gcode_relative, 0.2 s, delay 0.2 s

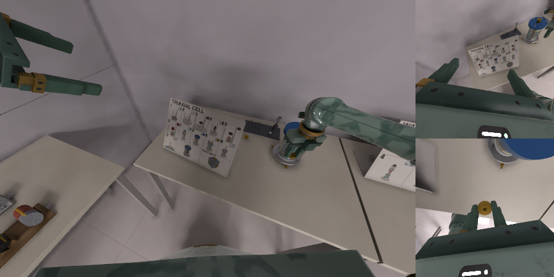R 422 -355 1062, -1 0 -100, 0 -100 0, 29. L 396 230 1412, 69 -45 -57, -71 -59 -40, 110. Base. Camera 107 -4 1512, 68 -3 -73, -4 -100 0

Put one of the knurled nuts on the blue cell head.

T1 G91 G1 X38.0 Y-19.2 Z8.2 A-0.1 B0.1 C3.7 S0.3
